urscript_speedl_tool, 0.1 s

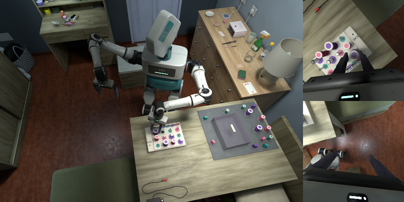R -331 1124 715, 0 100 0, -98 0 22, 128. L 22 1255 482, -8 97 -22, -92 1 38, 45. Base. Camera 1375, -1 86 50, 100 1 0

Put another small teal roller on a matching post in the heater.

speedl(in_tool([0.000, 0.000, 0.000, 0.00, 0.00, 0.00]), a=5) # right
rq_move(0) # right
speedl(in_tool([-0.018, -0.140, -0.110, -0.01, 0.02, 0.07]), a=5) # left
rq_move(184) # left
set_base([0.000, 0.000, 0.00])
